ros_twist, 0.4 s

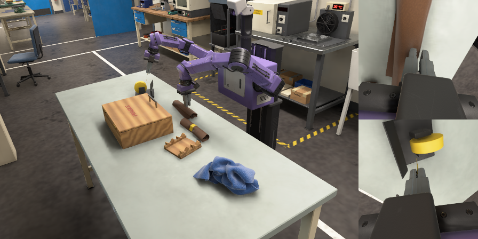R 499 -408 1038, 31 -13 -94, 86 -37 34, 1. L 422 -51 921, 0 0 -100, -100 -4 0, 8. Base. Camera 1118 1264 1644, -38 -79 -48, -88 47 -8

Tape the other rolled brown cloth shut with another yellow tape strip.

right_twist: {linear: {x: 0.000, y: 0.000, z: 0.000}, angular: {x: 0.00, y: 0.00, z: 0.00}}
right_gripper: {position: 0.000}
left_twist: {linear: {x: 0.012, y: 0.002, z: 0.001}, angular: {x: 0.00, y: 0.00, z: 0.00}}
left_gripper: {position: 0.009}
cmd_vel: {linear: {x: 0.000, y: 0.000}, angular: {z: 0.000}}
